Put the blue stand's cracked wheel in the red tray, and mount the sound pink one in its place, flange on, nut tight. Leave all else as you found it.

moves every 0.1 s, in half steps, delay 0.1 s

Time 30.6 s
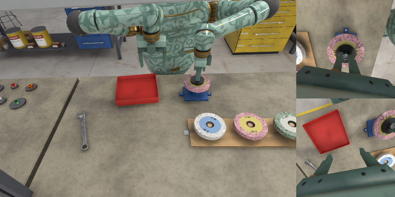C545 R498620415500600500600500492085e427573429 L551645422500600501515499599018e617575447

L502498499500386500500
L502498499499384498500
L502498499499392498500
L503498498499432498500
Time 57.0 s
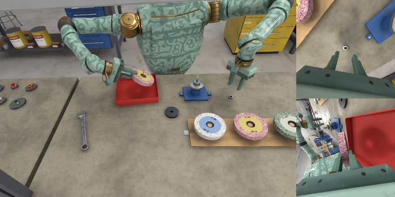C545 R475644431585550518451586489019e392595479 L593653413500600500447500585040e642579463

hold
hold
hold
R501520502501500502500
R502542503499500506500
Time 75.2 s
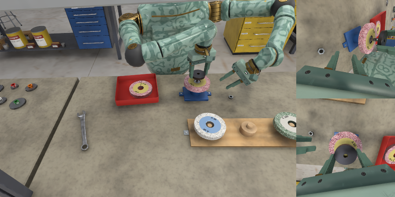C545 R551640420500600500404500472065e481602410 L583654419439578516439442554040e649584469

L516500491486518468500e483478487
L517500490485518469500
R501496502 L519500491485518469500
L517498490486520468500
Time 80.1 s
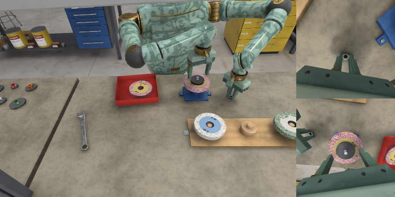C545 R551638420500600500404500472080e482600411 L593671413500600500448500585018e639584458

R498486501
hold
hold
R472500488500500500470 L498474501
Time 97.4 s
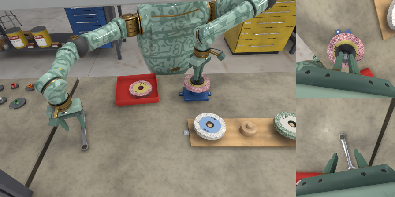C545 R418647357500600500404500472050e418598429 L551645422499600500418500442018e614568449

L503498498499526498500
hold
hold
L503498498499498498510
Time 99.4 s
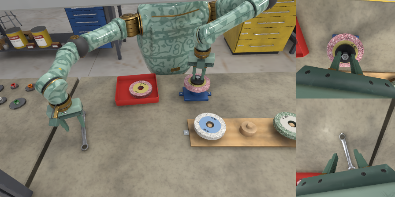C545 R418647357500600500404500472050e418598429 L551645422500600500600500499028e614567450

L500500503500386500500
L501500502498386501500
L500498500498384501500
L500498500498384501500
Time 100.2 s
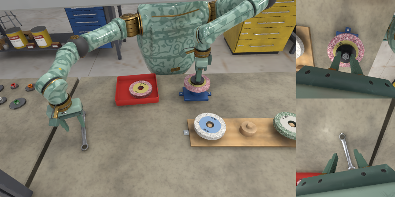C545 R418647357500600500404500472050e418598429 L551645422500600500507500600028e614567450

L500498503500496500500
L500498503500500500472
hold
hold
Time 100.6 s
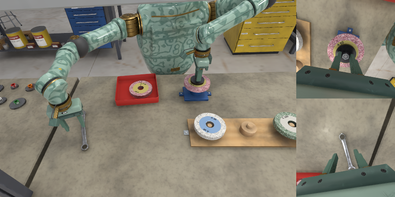C545 R418647357500600500404500472050e418598429 L551645422500600500502500600018e614567450

hold
L500500500500508500500
L500500500500546500500
L500500500500590500500
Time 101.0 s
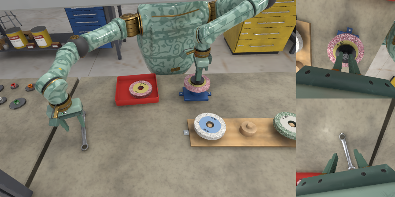C545 R418647357500600500404500472050e418598429 L551645422500600500508500600018e613567450

L500500500500610500500
L501500502500614500500
L501500502502616499500
L501500502502616499500
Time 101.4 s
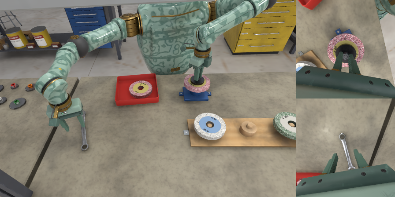C545 R418647357500600500404500472050e418598429 L551645422500600500582500557018e614568449

L501500502502616499500
L501500502500616500500
L501500502499616498500
L501500502500616497500
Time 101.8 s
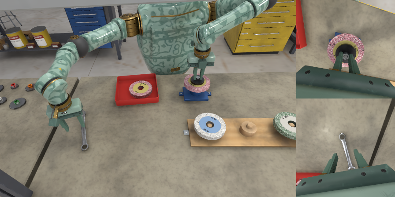C545 R418647357500600500404500472050e418598429 L551645422500600500597500477018e614568449

L501500502500616497500e494492502
L503500500502616499500
L503500500502618499500
L503500500499616498500
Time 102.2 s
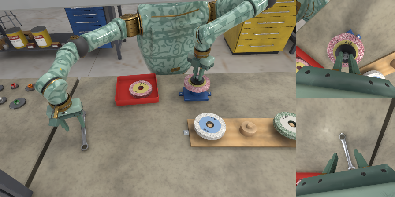C545 R418647357500600500404500472050e418598429 L551645422500600500557501418018e614568449

L503500500499614498500
L503500500500616497500
L503500500500616497500
L503500500499616498500
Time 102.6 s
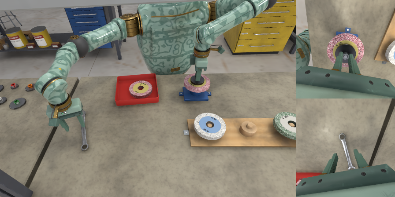C545 R418647357500600500404500472050e418598429 L551645422500600500476500403018e614568449

L503500500500616500500
L503500500500608497500
L503500500499568498500
L503500500500528500500
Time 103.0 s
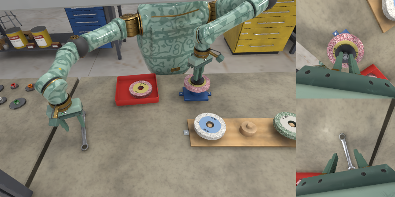C545 R418647357500600500404500472050e418598429 L551645422500600500415500447018e614568449

hold
hold
L502500499500498500510
hold
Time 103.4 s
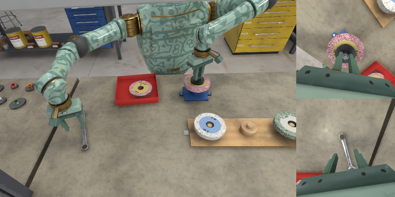C545 R418647357500600500404500472050e418598429 L551645422500600500412500452023e614568449

hold
L501498502
L500498503500492500500
L501498502500454500500
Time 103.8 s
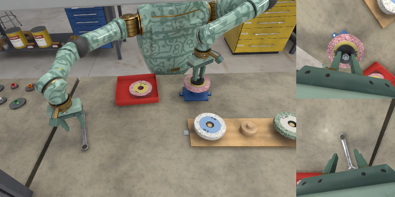C545 R418647357500600500404500472050e418598429 L551645422500600500413500450028e614568449

L500500500500412500500
L500500500500388500500e493494500
L498498501500384500500
L500498503498384501500
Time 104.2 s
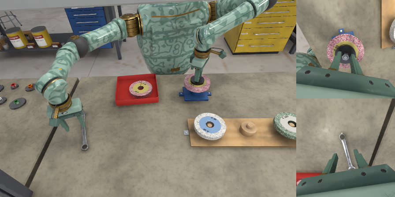C545 R418647357500600500404500472050e418598429 L551645422500600500458500409028e614568449

L501500502498384501500
L501500502498384501500
L500498500500384500500
L500498503500384500500
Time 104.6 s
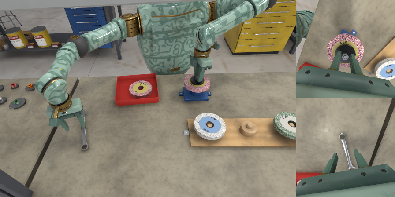C545 R418647357500600500404500472050e418598429 L551645422500600500539500408028e614568449

L501500502500384500500
L501500502498384501500
L500500500498384501500e497494502
L498498501498386501500
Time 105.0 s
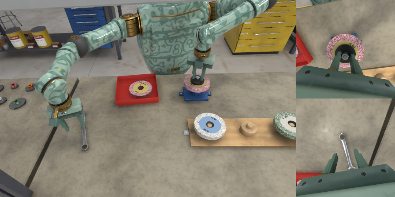C545 R418647357500600500404500472050e418598429 L551645422500600500595500468028e614568449

L498498501500384500500
L500498500500384500500
L501500502500384500500
L501500502498386501500
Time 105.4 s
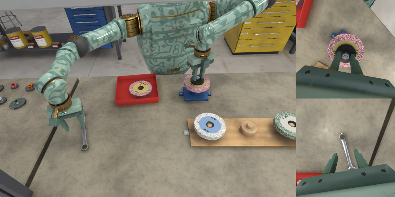C545 R418647357500600500404500472050e418598429 L551645422500600500582500557028e614567449

L501500502498384501500
L501498502500384500500
L501498502500392500500
L498500501500432500500
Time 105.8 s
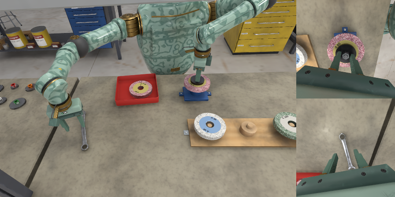C545 R418647357500600500404500472050e418598429 L551645422500600500514500599028e614568449

L498500501500474500500
hold
L501498502500500500472
hold
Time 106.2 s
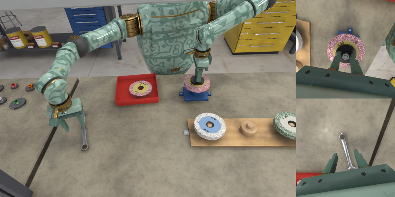C545 R418647357500600500404500472050e418598429 L551645422500600500502500600023e614568449

hold
hold
L500500500500508500500
L500500500500546500500
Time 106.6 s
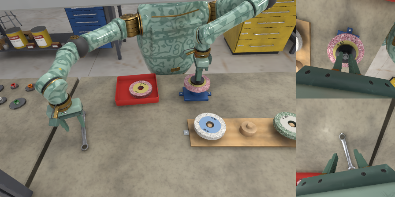C545 R418647357500600500404500472050e418598429 L551645422500600500504500600018e614568449

L500500500500588500500
L500500500500610500500e500494503
L501500502500616500500
L501500502502616499500
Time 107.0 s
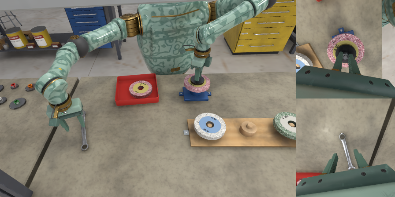C545 R418647357500600500404500472050e418598429 L551645422500600500569500572018e614567450

L501500502502616499500
L501500502500614500500
L501500502500616500500
L501500502500616497500
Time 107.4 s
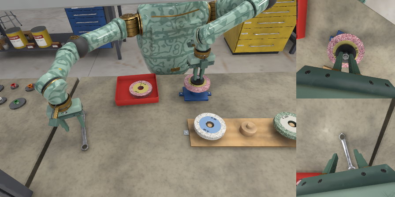C545 R418647357500600500404500472050e418598429 L551645422499600500600501497018e614568449

L501500502500616497500
L501500502500616497500
L503500500502616499500
L503500500502614499500
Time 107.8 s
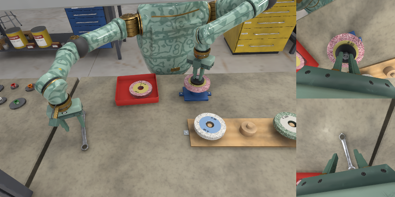C545 R418647357500600500404500472050e418598429 L551645422500600500565500424018e614568449

L503500500499614498500
L503500500499616498500
L503500500500616497500
L503500500500616497500
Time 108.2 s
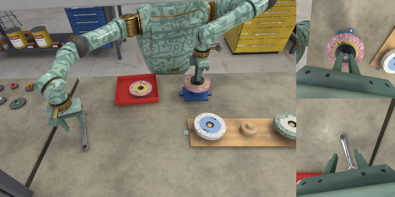C545 R418647357500600500404500472050e418598429 L551645422500600500487500401018e614568449

L503500500500616497500
L503500500500618500500
L503500500500608500500
L503500500499568498500
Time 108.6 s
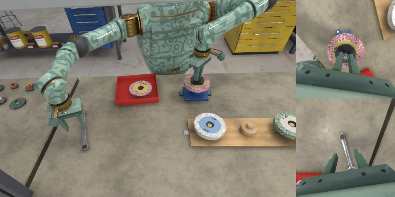C545 R418647357500600500404500472050e418598429 L551645422499600500419500442018e614569449

L503498500499526498500
hold
hold
L502498499499500498510
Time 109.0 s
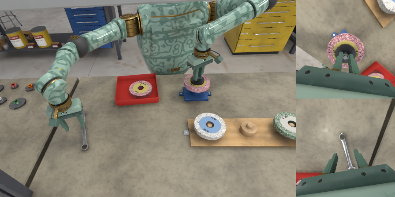C545 R418647357500600500404500472050e418598429 L551645422499600500412499452018e614569449

hold
hold
hold
L501500502500492500500
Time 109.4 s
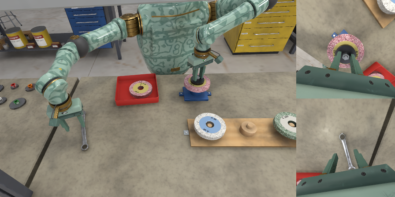C545 R418647357500600500404500472050e418598429 L551645422500600500412500452028e614568449

L501500502500452500500e500494503
L501500502500410500500
L500498500500388500500
L498498501498386501500
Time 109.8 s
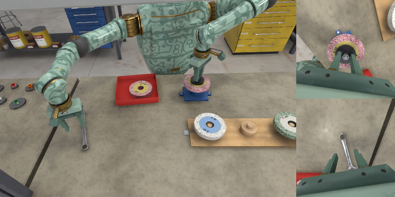C545 R418647357500600500404500472050e418598429 L551645422500600500449500414028e614568449

L500500500498384501500
L501500502498384501500
L501500502498384501500e500494503
L500498503498384501500
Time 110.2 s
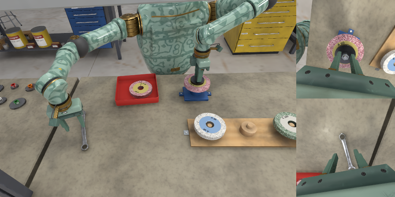C545 R418647357500600500404500472050e418598429 L551645422500600500530500405028e614568449

L498498501498386501500
L500500500500384500500
L501500502501384502500
L501500502498384501500
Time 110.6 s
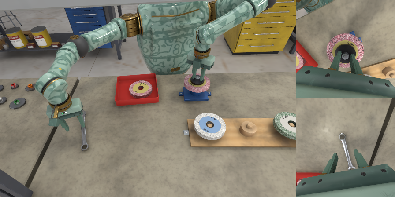C545 R418647357500600500404500472050e418598429 L551645422500600500586500448028e614568449

L501498502498384501500
L498498501498384501500
L498498501500384500500e496496501
L501500502500384500500
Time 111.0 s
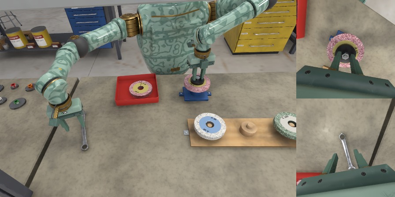C545 R418647357500600500404500472050e418598429 L551645422500600500596500529028e614568449

L501500502500384500500
L501498502498384501500
L500498500498384501500
L500500500500392500500
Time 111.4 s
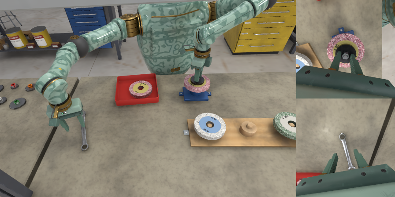C545 R418647357500600500404500472050e418598429 L551645422500600500532500595028e614568449

L500500503500430500500
hold
hold
L500500500500500500472
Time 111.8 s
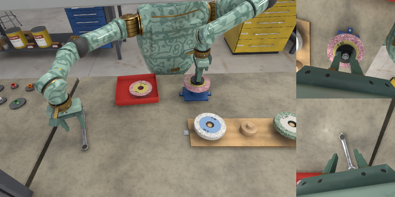C545 R418647357500600500404500472050e418598429 L551645422500600500502500600028e614568449

L500500500
hold
hold
L500498500500508500500
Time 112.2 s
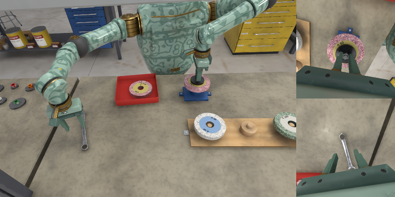C545 R418647357500600500404500472050e418598429 L551645422500600500502500600018e614568449

L500500500500548500500e498496501
L500500500500590500500
L500500500500612500500
L500500500502614499500
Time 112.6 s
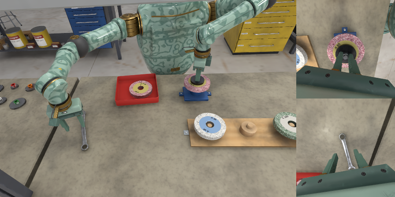C545 R418647357500600500404500472050e418598429 L551645422500600500553500585018e614568449

L501500502502614499500
L501500502502616499500
L501500502500616500500
L501500502500616500500
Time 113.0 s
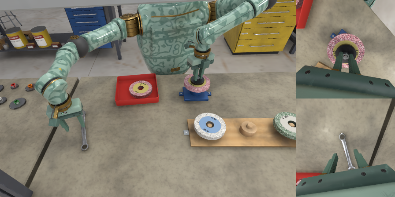C545 R418647357500600500404500472050e418598429 L551645422500600500598500518018e614568449

L501500502500616497500
L501500502500616497500
L501500502502616499500
L503500500500616500500
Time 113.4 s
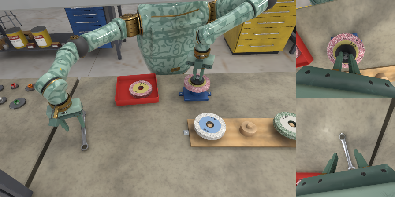C545 R418647357500600500404500472050e418598429 L551645422500600500585500448018e614568449

L504500502499616498500
L504500502499616498500
L503498500500616497500
L503498500500614497500
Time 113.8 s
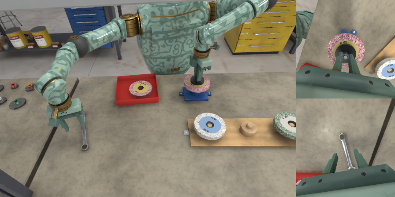C545 R418647357500600500404500472050e418598429 L551645422500600500508500400018e614569449

L503498500500616497500
L503498500500616500500e495490504
L504498499500616500500
L504498499499610498500
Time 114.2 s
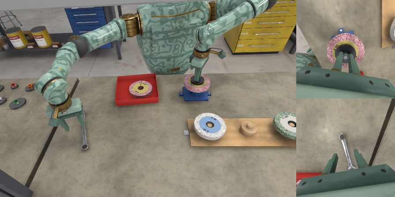C545 R418647357500600500404500472050e418598429 L551646422499600500431500427018e614568449

L504498499499570498500
L503498498499526498500
hold
hold
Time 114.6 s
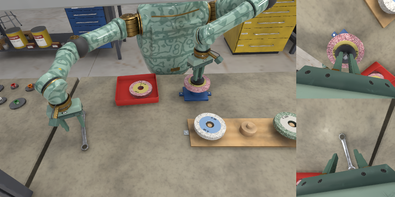C545 R418647357500600500404500472050e418598429 L551646422499600500412500452018e614568449

R500522510499498498500 L502498499499500498532
R498546521 L503494500
R495570531500498500500 L503474500
R498578534500496500500 L505452504500502500500
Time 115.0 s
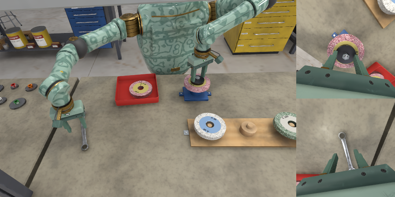C545 R418655360500600500404500471050e413602433 L551644422500600500412500452050e614567450

R499578526 L526438508500510500500
R499568513 L548438515500518500500
R500550507 L571450520500522500500
R501530504500500500460 L585464525502524499500
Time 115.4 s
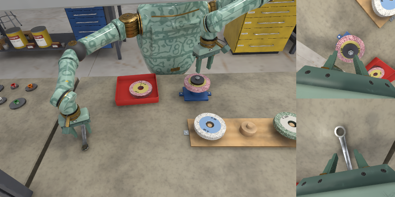C545 R417670364500600500405500469050e411608436 L560632424500600499408499462050e622561458

R501512502500500500460 L592472527502524499500
R500502500500500500468 L589474527502524499500
R501502502500500500500 L575478522502524499500
L556484516502522499500
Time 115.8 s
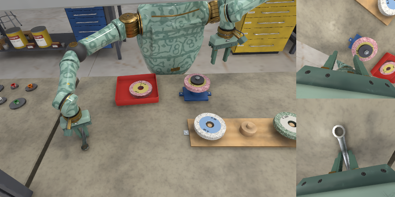C545 R417671364500600500405500470019e411609436 L578626429499600500402499479050e636560470

L531492509500514497500
R500502500
hold
L498500501500500500500
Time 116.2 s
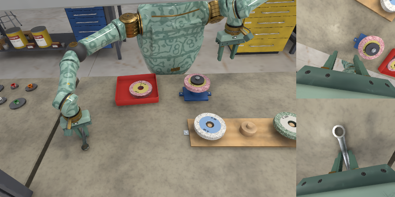C545 R417671364500600500405500470019e411609436 L582625430500600500401500485050e639561473

hold
R503498500
R517476503
R534450505
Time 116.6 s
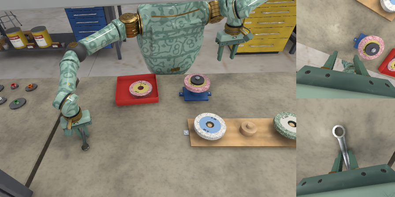C545 R418671364500600500405500470019e411609436 L582625430500600500401500485050e639561473

R551422509500498500500 L501498502
R563410511500496500500
R574410513500496500500
R581422513502496499500
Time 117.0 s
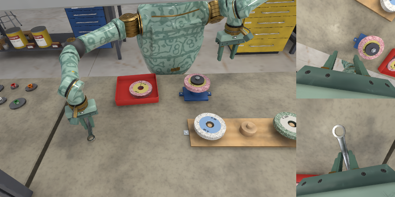C545 R431653366500600499405500468019e410602436 L582625430500600500401500485050e639561473

R592438514503494500500
R603456516
R610474519500494500500
R610486519
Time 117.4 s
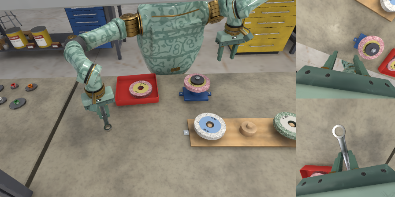C545 R449644368499600500406499465019e414599432 L582625430500600500401500485050e639561473

R612492517502496499500
R612492517502494499500
R613492519500494500500
R610492519500496500500
